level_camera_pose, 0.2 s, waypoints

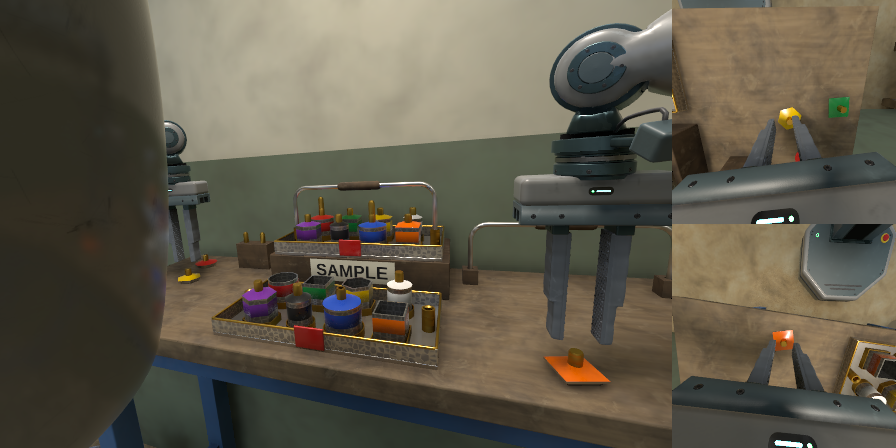R 253 196 316, 0 100 0, -94 0 34, 31. L -354 191 692, 0 100 -1, -98 1 20, 31. Camera 256, -1 20 98, 100 6 0
R563549329500600500406500534031 L412548423500600499402501520031

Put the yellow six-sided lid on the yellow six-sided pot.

R563550329500600500406500534031 L409550426500600500402500520031
